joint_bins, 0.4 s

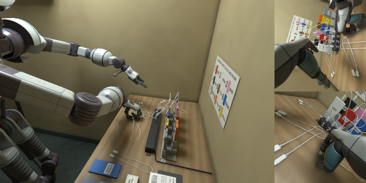R joints 77 4 -99 76 28 -73 93, 691 204 1, -1 0 -100, 100 -8 -1, 9, tips 24 38 134, 26 79 136, 9 54 93. L joints 59 68 -60 98 78 -21 -51, 766 396 200, 63 15 -76, -42 89 -17, 85, tips 21 13 152, 22 -130 152, 9 -54 93. Torso joints 542. Base. Camera 611 -797 718, 9 89 -44, 100 -10 2

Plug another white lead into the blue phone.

128 128 128 127 128 128 128 18 128 128 128 128 128 128 128 128 128 128 128 128 128 128 128 128 183 128 128 128 128 128 128 128 128 128 128 128 128 128
